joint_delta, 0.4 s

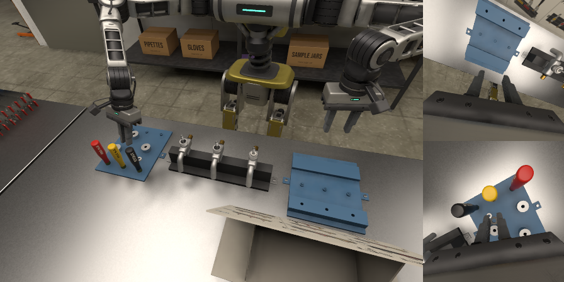R joints 101 49 -122 91 -99 55 -125, 542 -293 951, 31 -4 -95, -15 -99 0, 15. L joints 104 72 -99 117 -84 92 -119, 378 313 1057, 0 0 -100, 29 -96 0, 40. Torso joints 476. Base. Camera 896 223 1498, -60 -33 -73, -40 91 -8

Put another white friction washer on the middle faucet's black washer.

R552419539566508606683485 B500500500
